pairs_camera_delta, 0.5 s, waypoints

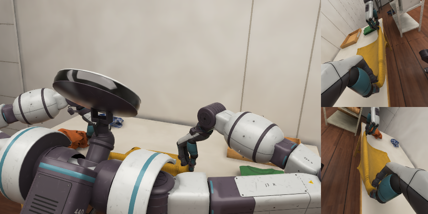R 117 239 1170, 8 98 19, -61 -10 79, 0, tips 24 48 154, 31 69 155, 6 60 154. L -289 184 1318, -17 94 29, -98 -14 -13, 0, tips 21 -44 154, 28 -64 155, 5 -61 155. Base. Camera 1487, 3 -95 -30

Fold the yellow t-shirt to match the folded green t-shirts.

R: position x=-10 y=+60 z=-3 rotation rx=-1.4 ry=-3.5 rz=-2.1 thumb thumb_x=+0 thumb_y=+22 thumb_z=-9 index index_x=-1 index_y=-15 index_z=-6 middle middle_x=+0 middle_y=-5 middle_z=-3 | L: position x=-10 y=+60 z=-3 rotation rx=-0.6 ry=+3.4 rz=+2.7 thumb thumb_x=+3 thumb_y=-27 thumb_z=-9 index index_x=+1 index_y=+17 index_z=-6 middle middle_x=+2 middle_y=+7 middle_z=-4 | base forward=+0 left=+0 turn_left=+0.0
